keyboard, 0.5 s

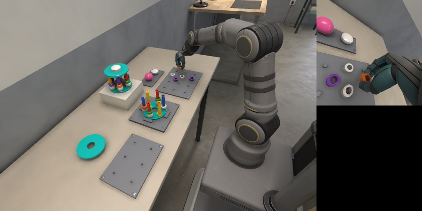R 87 482 806, 0 100 0, -43 0 90, 19, tips 13 22 104, 17 55 105, 3 54 105. Base. Camera 545, -5 68 73, 100 7 0

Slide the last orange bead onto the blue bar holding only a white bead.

> a29 r23 s82 q21 x16 thumb 1 2 -1 middle 1 -1 -1
